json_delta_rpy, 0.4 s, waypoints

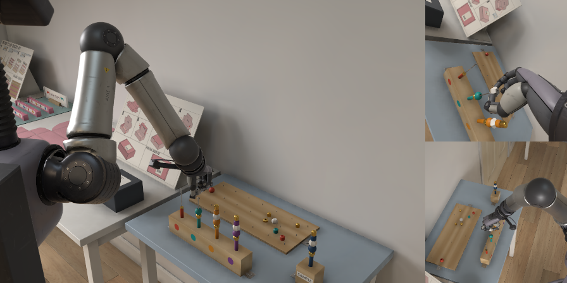R 357 -314 152, -1 0 -100, 98 -22 -1, 8, tips 15 23 90, 15 51 91, 5 36 60, -8 34 53. Base. Camera -625 -527 764, 90 16 -41, 17 -99 -1

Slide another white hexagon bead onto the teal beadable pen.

{"arm": {"position": {"x": 0.5, "y": -0.5, "z": -20.9}, "rotation": {"roll": 0.0, "pitch": 0.7, "yaw": 0.0}, "grip": 0.08, "thumb": {"thumb_x": 0.0, "thumb_y": 0.5, "thumb_z": -0.3}, "index": {"index_x": -0.2, "index_y": -1.5, "index_z": -1.0}, "middle": {"middle_x": -0.1, "middle_y": 0.0, "middle_z": -0.1}, "ring": {"ring_x": 0.0, "ring_y": 0.0, "ring_z": -0.1}}}
